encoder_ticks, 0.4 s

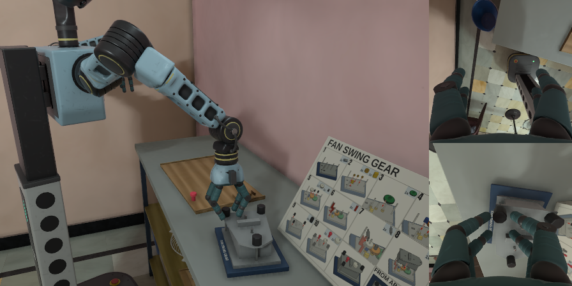R joints 25 114 -68 104 101 -48 11, 258 -587 95, -3 -8 -100, 95 -31 0, 30, tips 18 -23 131, 19 24 131, -19 23 131, -19 -23 131. L joints 114 89 -95 129 -78 104 -48, 342 334 297, 0 0 -100, 0 -100 0, 112, tips 19 66 131, 19 -66 131, -19 -66 131, -19 66 131. Torso joints 741. Base. Camera -240 -1246 555, 54 78 -31, 82 -57 -1
2331,3349,1280,3233,3192,1501,2174,30,18,-23,131,19,24,131,-19,23,131,-19,-23,131,3340,3057,962,3515,1162,3228,1498,112,19,66,131,19,-66,131,-19,-66,131,-19,66,131,741,0,0,2048

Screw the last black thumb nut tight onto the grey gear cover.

2389,3340,1244,3234,3192,1531,1471,30,18,-23,131,19,24,131,-19,23,131,-19,-23,131,3340,3057,962,3515,1162,3228,1499,112,19,66,131,19,-66,131,-19,-66,131,-19,66,131,741,0,0,2048
